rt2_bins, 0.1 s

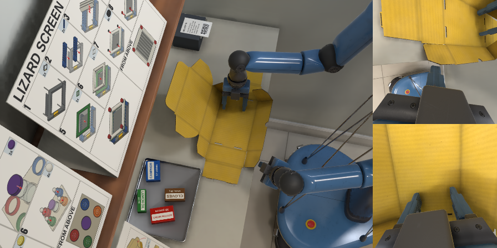R 512 -42 897, -2 23 -97, 100 9 0, 64. L 367 181 907, 38 -51 -77, -25 -86 45, 0. Base. Camera 428 880 2506, 13 -44 -89, -97 -23 -3

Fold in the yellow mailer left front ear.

0 128 128 128 128 128 128 80 136 130 127 129 128 126 255 128 128 128
